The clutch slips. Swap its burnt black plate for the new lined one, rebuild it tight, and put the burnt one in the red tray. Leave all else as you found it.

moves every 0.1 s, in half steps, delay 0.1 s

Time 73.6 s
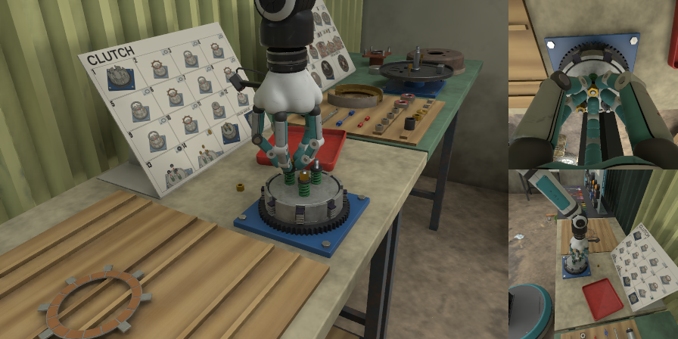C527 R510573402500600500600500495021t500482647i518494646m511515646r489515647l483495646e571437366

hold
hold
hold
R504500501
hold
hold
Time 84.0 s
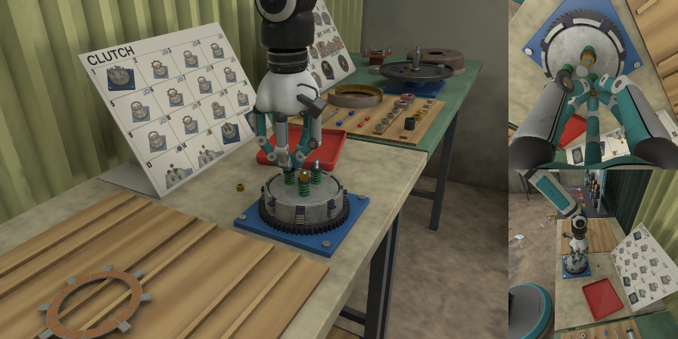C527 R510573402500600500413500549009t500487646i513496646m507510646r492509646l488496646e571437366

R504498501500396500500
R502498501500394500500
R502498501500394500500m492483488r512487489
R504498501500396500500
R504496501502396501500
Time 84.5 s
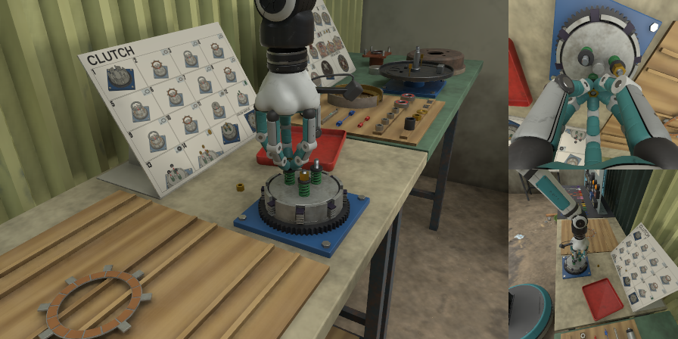C527 R510573402500600500410500456009t500487646i513496646m507510646r493510646l488496646e571437366

R504496501502394501500
R502496501500394500500
R502496501500394500500
R502496501500394500500
R504494501500398500500i481505488l516504490
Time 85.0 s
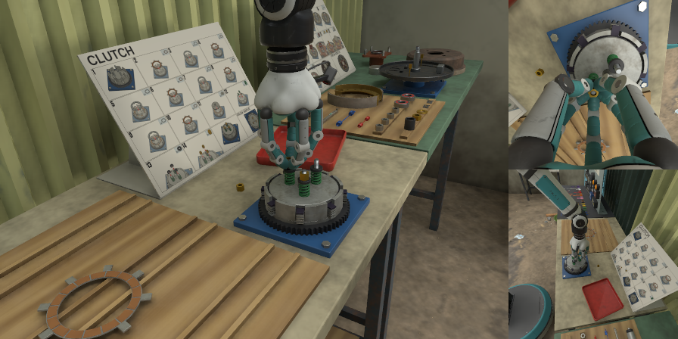C527 R510573402500600500486500401009t500487646i513496646m508510646r494510646l488497646e571437366

R504492501500424500500
R502490501500458500500
R502482501
R500472500500506500500
R495472503500538500500r510487490l516503491
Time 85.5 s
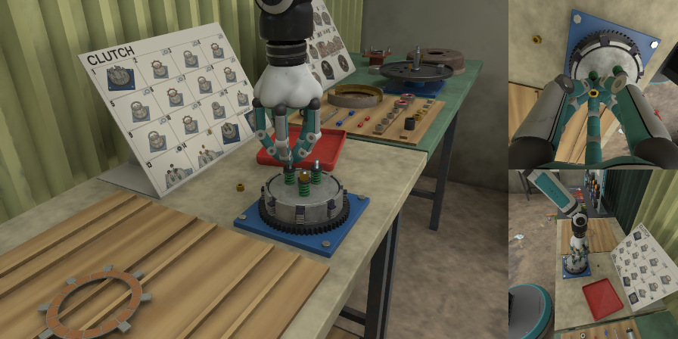C527 R510570403500600500532500405009t500487646i513496646m508510646r494510646l489496646e572436365

R486478506500568500500
R476490509500590500500
R469498511500600500500
R463506512500606500500
R458514514500606500500
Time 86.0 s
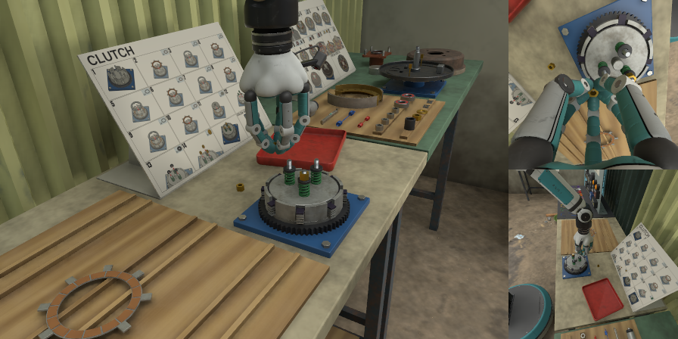C527 R504567405501600500462500408009t500487646i513496646m508510646r493510646l489496646e571436365

R455520515501606503500
R453526517501608503500
R453530517500608500500
R453536517500608500500
R455540517499606502500t501513492i480506487m491484489r510488491
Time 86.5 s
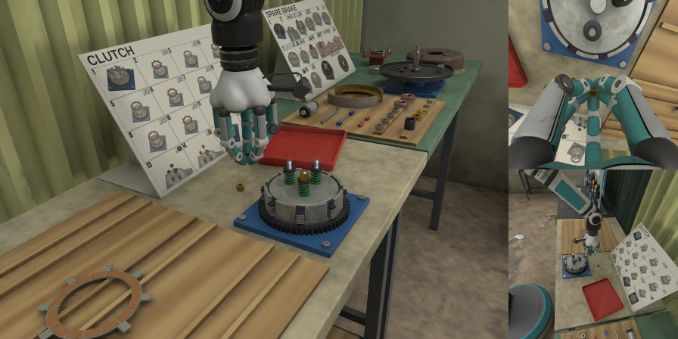C527 R491574409501600500402501481009t500487646i513496646m508510646r493510646l489496646e562447368

R457544516501606503500
R464546514502608501500
R470548509500606500500
R479550508499590502500
R486552506501570503500
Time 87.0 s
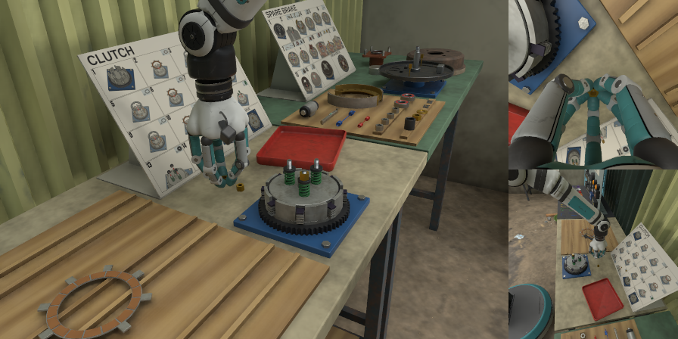C527 R481587412501600500429501570009t500487646i513496646m508510646r493510646l489496646e554463372

R493544502501540503500
R500530500499516502500
R504514501
hold
hold
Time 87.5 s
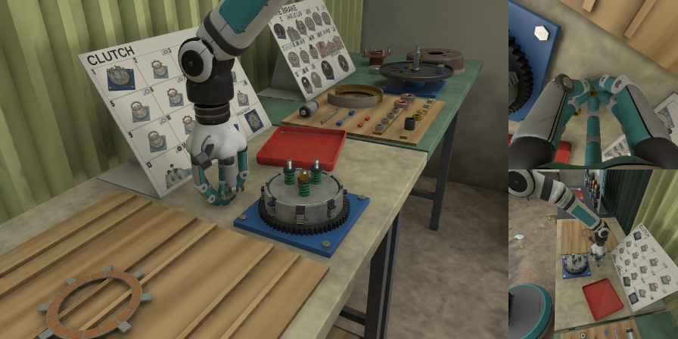C527 R479595413500600500449500586009t500487646i513496646m508510646r493510646l489496646e551471374

Rt501508496i487503493m494490494r506493495l509502495
Rt500501499i498501499m499498499r501499499l502500499
Rt500499500i501500500m500501500r500501500l499500500
Rm501501500
Rt500500499i501500500r500500499l499500500
Rt500499500m501501500r499501500
Rt500496500i504499500m503503500r498503500l496499500
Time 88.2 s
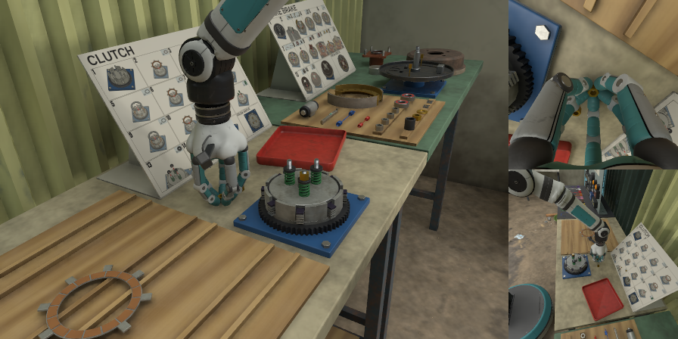C527 R479595413500600500449500586013t500485646i515496647m509511647r492511646l487495647e551471374

Rt500496500r498503500l496498500
Ri504498500m503503500l496498500
Ri504499500m502503500r499501500l497498500
R503492499i503499500l497499500
R503474499i501500500m501501500
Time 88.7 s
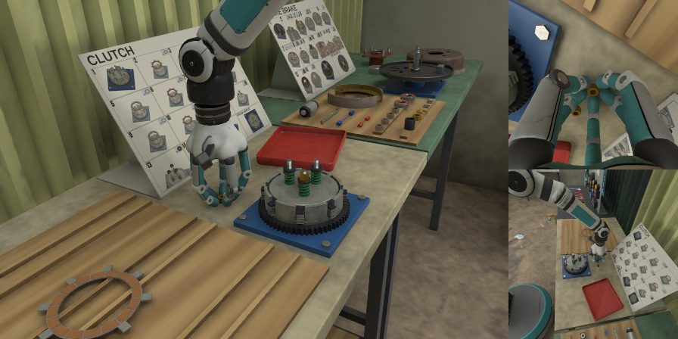C527 R479595413500600500449500586020t500481646i519494646m512515646r490514646l483494646e551471374

R507452498500516500500t500501500i499500500r499501500l499500500
R520430489500552500500t500501500i498500500m499500500
R539422481500582500500
R555424471500598500500l500501500
R567432466500606500500
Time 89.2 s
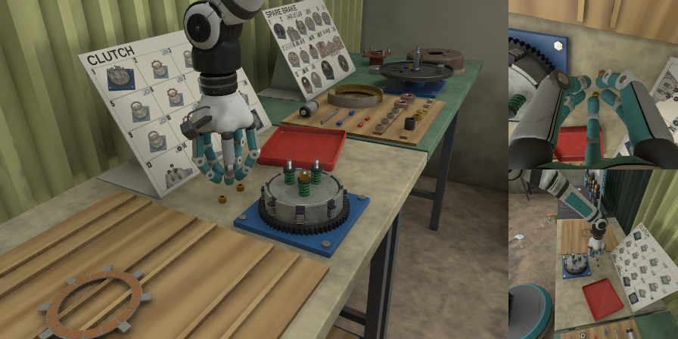C527 R485581410499600500489500599021t500482646i518494646m511515646r490515646l482493646e556459371

R575440460500608500500
R580448458498606499500
R581460456498606499500
R578470459499606497500
R568484464499608497500
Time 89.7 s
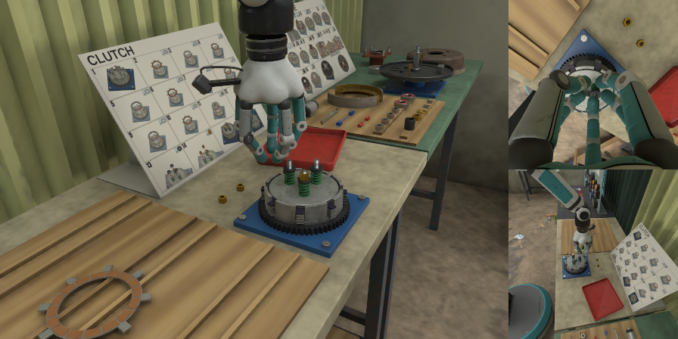C527 R505567399499600501577500564021t500482646i518494646m511515646r490515646l481494646e570437363

R558496470498608499500
R542516480500586500500
R524532489500554500500
R510538495498526499500
R505532497
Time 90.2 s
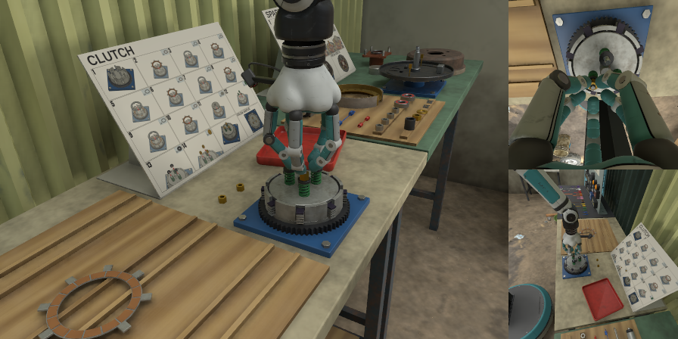C527 R515571393500600500600500496021t500482646i518494646m511515646r490515646l481494646e575431360

R504518501500502500500
R504506501
hold
hold
R502498501500498500500t500502500i499501500m499499500r501499500l501500500
R502498501500494500500t500504500i496501500m498497500r502497500l504501500
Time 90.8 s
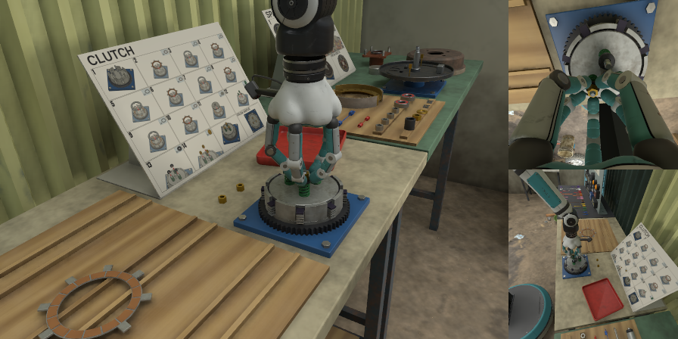C527 R516574392500600500600500494021t500482646i518494646m511515646r490515646l481494646e573433361

R502498501500490500500t500504500
R502498501500488500500t500504500i496501500m497497500r502496500l504501500
R502498501500482500500t500504500i496502500m497496500r502496500l504501500
R502498501500474500500t500499500i496502500r500501500l504501500
R502500501500464500500t500499500i495502500m500499500r500501500l499500500
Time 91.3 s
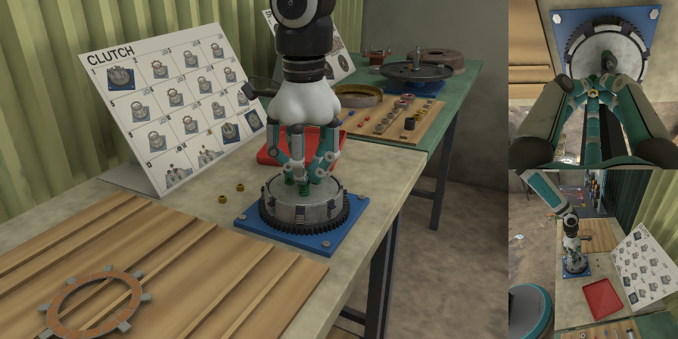C527 R516574393500600500600500504013t500486647i514495647m509512647r491512647l485495647e573433361

R503500499500456500500t500504498i497501498m498497498r504496497l504502498
R503500499500446500500t500509496i491503494m494492494r507490494l510504494
R504498499500436500500t500512494i486504490m491487491r510486491l515506491
R504498501500426500500t500509495i488502492m493490493r507490493l511505493
R504498501500418500500i488501493m494489493r508490493l511506493
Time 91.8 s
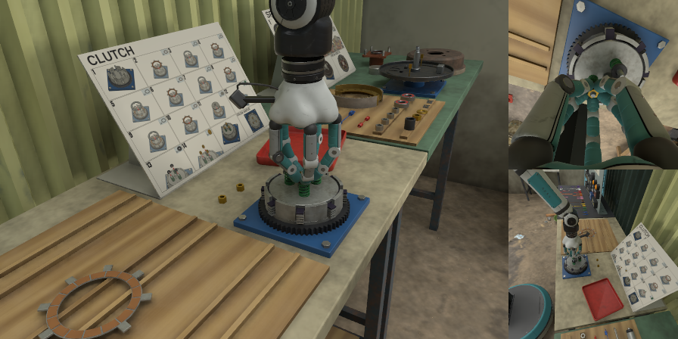C527 R515574392500600500589500546010t500487646i512498646m507511646r492510646l487495646e573433361

R504496501500408500500t500511494i486500492m495487492r510490492l512507492
R502496501500400500500i485498492m497486492r512492493
R502496501500396500500i484496492m498485492r513494493
R502496501500394500500t500512493i481495490m498483491r516493492l512509492
R502496501498392499500i482494491r516494492l512510492
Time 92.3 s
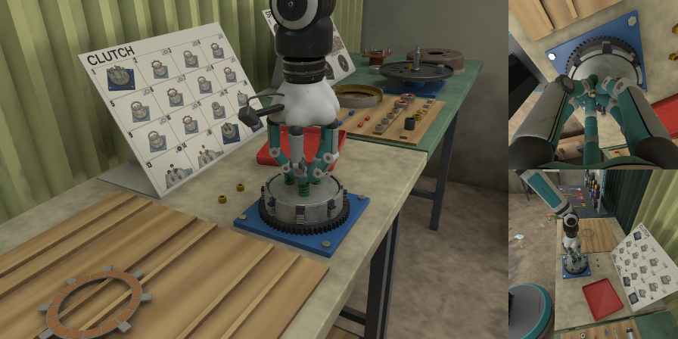C527 R516574392500600501523499597009t500487646i513501646m504512645r490507646l489494645e573433361

R502496501498392499500t500513493m499482491
R502496501500392500500
R503496499500392500500i481494490r516495492l511510492
R503496499500392500500
R503498499500392500500
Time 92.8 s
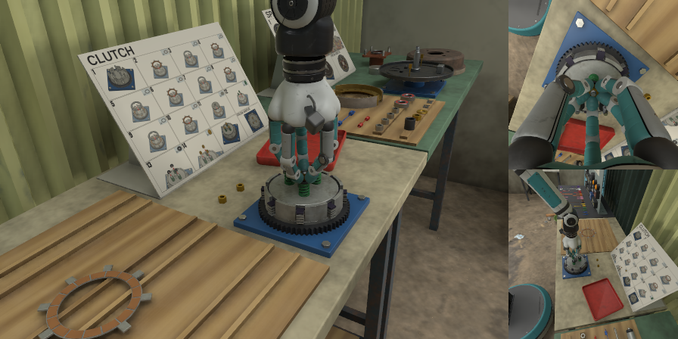C527 R516574393500600500432500573009t500487647i514499646m506511646r492509646l489496645e573433361

R503498499500394500500t500513492i480495490m496483490l511505493
R503498499500394500500
R503498499500392500500i480496489r512493492l511502493
R505498497501392498500
R505498497501392498500
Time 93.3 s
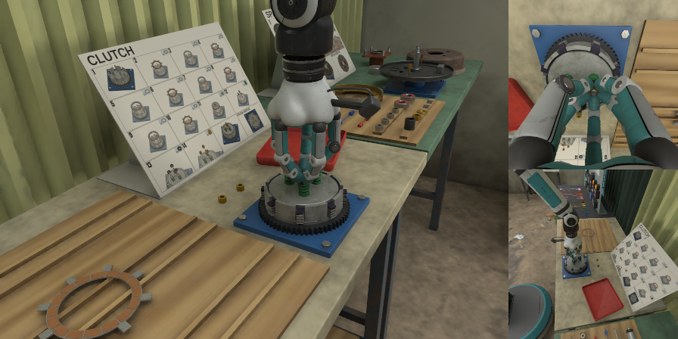C527 R515574393499600500401499484009t500487647i514497647m508510646r495510646l489498645e573433361

R504498499500392500500t500514492r510494493l511502494
R506498500500394500500
R506498500500394500500m494485490l510501494
R506498500500392500500
R506498502500392500500
